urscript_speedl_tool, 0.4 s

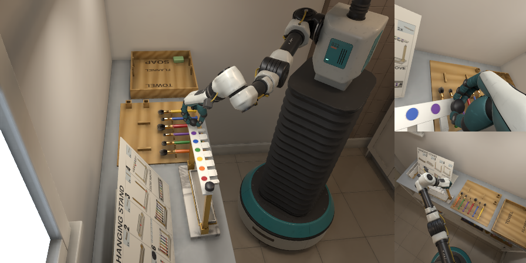R 31 758 871, 1 100 0, -87 0 49, 20, tips 16 29 124, 24 64 125, 6 65 125, -9 41 58, -21 40 53. Base. Camera 1016, 4 68 73, 100 -6 0

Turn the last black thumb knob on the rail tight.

speedl(in_tool([-0.001, -0.002, 0.001, -0.01, -0.01, -0.05]), a=5)
rq_move(200)
set_thumb([-0.003, -0.025, 0.005])
set_index([0.003, 0.019, 0.004])
set_middle([0.000, 0.016, 0.004])
set_ring([0.000, 0.000, 0.003])
set_little([-0.001, -0.003, 0.003])
set_base([0.000, 0.000, 0.000])
